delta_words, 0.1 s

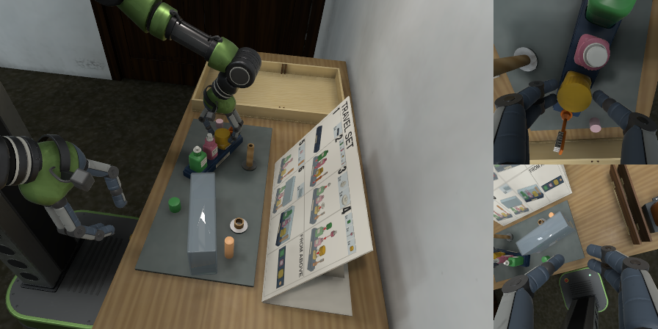R -195 438 306, 42 91 6, -33 21 -92, 31, tips 0 -25 145, 12 23 146, -12 24 147. L -43 636 738, 5 100 -2, -94 5 34, 47, tips 0 33 145, 12 -32 147, -12 -32 147. Base. Camera 713, 3 72 70, 100 -5 0

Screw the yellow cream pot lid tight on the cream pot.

R right 0 close 1t500500500i500500500m500500500 L left 1 up 1 ccw 35 tipleft 1 open 1t500500500i500500500m500500500 B500500500
